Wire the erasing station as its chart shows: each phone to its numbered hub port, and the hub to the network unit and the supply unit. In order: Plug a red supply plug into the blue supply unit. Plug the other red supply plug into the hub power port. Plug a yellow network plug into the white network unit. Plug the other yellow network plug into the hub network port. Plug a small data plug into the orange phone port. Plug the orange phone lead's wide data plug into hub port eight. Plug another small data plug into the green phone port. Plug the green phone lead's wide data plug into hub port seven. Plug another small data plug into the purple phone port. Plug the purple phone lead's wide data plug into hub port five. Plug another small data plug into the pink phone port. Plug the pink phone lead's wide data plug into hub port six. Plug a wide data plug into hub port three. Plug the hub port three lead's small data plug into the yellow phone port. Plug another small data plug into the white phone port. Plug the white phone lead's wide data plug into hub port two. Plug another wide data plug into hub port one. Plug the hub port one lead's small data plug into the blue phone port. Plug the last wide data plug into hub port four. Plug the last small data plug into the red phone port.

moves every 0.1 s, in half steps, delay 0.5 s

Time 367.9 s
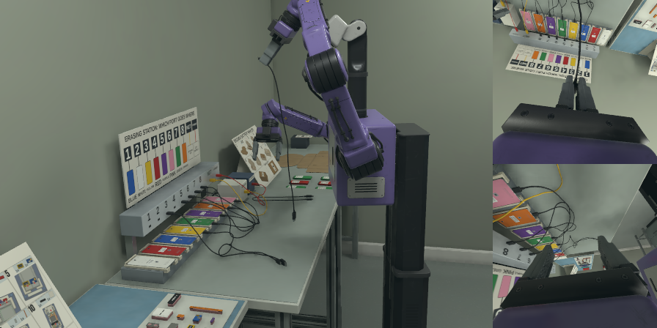C514 R516610727483582445596500471084e600600769 L514511633441579518471500404011e549515553

hold
hold
hold
hold
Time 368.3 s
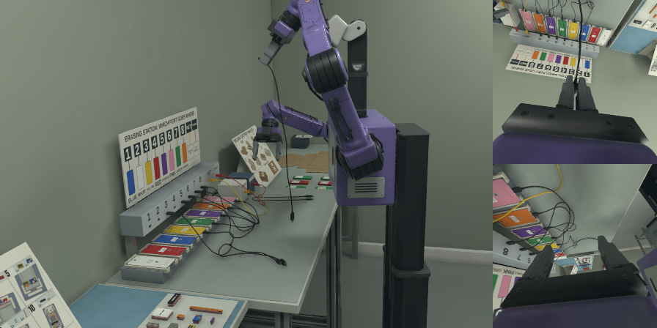C514 R516610727483582445596500471084e600600769 L514511633441579518471500404011e549515553

hold
hold
hold
hold
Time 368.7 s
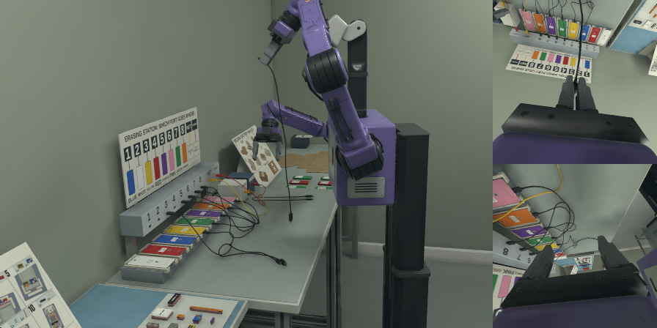C514 R516610727483582445596500471084e600600769 L514511633441579518471500404011e549515553

hold
hold
hold
hold
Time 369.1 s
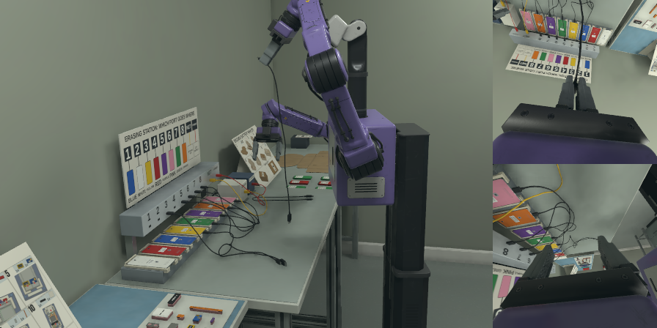C514 R516610727483582445596500471084e600600769 L514511633441579518471500404011e549515553

hold
hold
hold
hold
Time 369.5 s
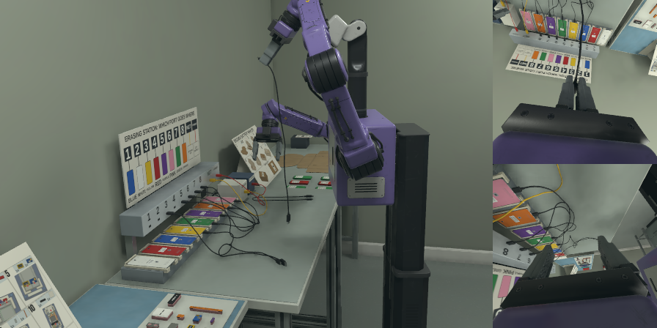C514 R516610727483582445596500471084e600600769 L514511633441579518471500404011e549515553

hold
hold
hold
hold
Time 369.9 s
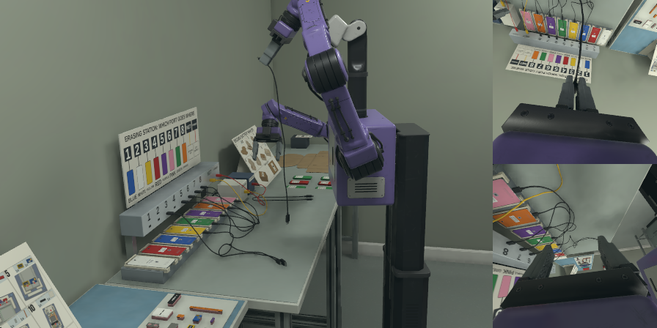C514 R516610727483582445596500471084e600600769 L514511633441579518471500404011e549515553

hold
hold
hold
hold
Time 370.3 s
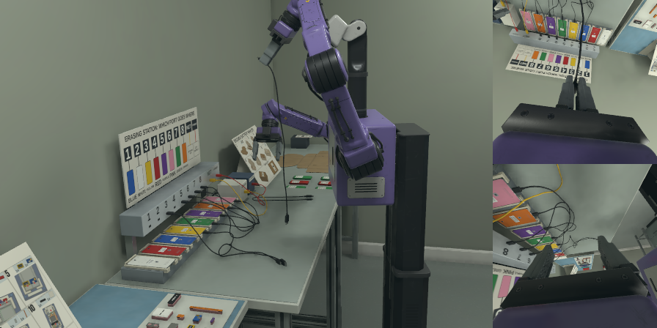C514 R516610727483582445596500471084e600600769 L514511633441579518471500404011e549515553

hold
hold
hold
hold
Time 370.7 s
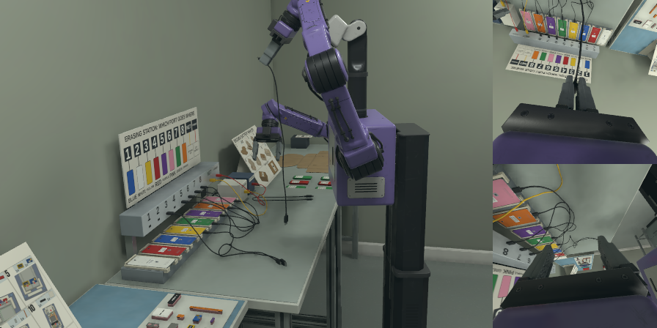C514 R516610727483582445596500471084e600600769 L514511633441579518471500404011e549515553

hold
hold
hold
hold
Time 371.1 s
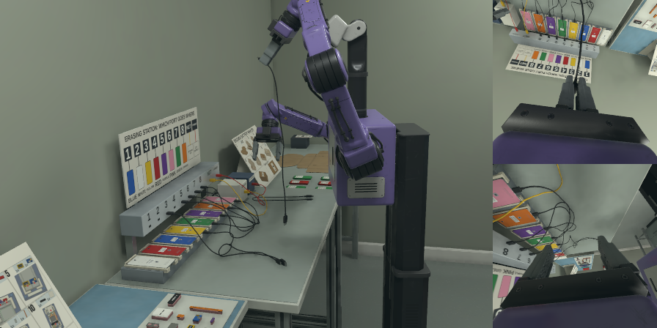C514 R516610727483582445596500471084e600600769 L514511633441579518471500404011e549515553

hold
hold
hold
hold
